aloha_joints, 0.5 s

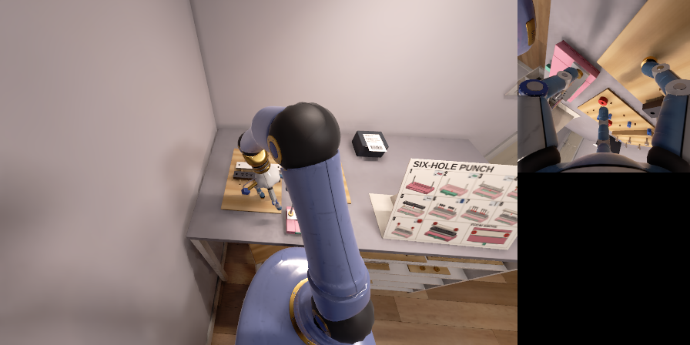R joints -36 30 -8 109 -14 61 28, 403 118 71, -15 -39 -91, 97 12 -21, 96, tips 0 -50 147, 58 34 146, -44 25 147. Torso joints 595. Base. Head 5 52. Camera 15 157 703, 62 5 -78, 8 -100 0
[-0.624, 0.520, -0.132, 1.910, -0.243, 1.061, 0.491, 0.67, 0.000, -0.050, 0.147, 0.058, 0.034, 0.146, -0.044, 0.025, 0.147, 0.595, 0.000, 0.000, 0.000, 0.079, 0.902]

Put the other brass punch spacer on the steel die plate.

[-0.624, 0.520, -0.131, 1.911, -0.243, 1.061, 0.492, 0.67, 0.000, -0.050, 0.146, 0.057, 0.035, 0.148, -0.043, 0.025, 0.146, 0.595, 0.000, 0.000, 0.000, 0.079, 0.900]
